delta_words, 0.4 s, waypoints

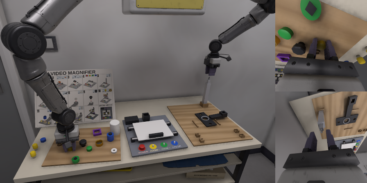R 475 330 1051, 0 100 0, 17 0 -99, 30. L -309 560 612, 1 100 0, -97 1 -23, 25. Base. Camera 584, 0 41 91, 100 -1 0

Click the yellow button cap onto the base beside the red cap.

R right 0 L right 40 up 44 away 1 tipaway 0 close 8 B500500500
